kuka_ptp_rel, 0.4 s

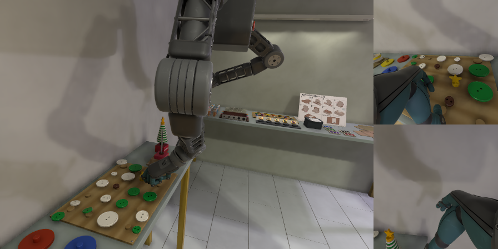R joints -65 22 20 129 93 -20 -32, 259 -304 266, 31 52 -79, 95 -20 24, 96, tips 15 -12 123, 21 106 124, 4 106 125, -13 107 122. L joints -7 43 -80 98 -45 -68 151, 183 184 30, 22 -27 -94, -77 -63 0, 19, tips 17 -23 106, 17 -71 107, 6 -44 74, -10 -40 66. Torso joints 768. Base. Camera -83 799 479, 24 -92 -30, -96 -27 7

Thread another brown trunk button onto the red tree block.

R: PTP_REL {A1 0.00, A2 0.04, A3 0.10, A4 0.00, A5 0.03, A6 -0.03, A7 0.04}
L: PTP_REL {A1 0.37, A2 -2.85, A3 1.03, A4 -1.82, A5 1.69, A6 -1.03, A7 -0.85}
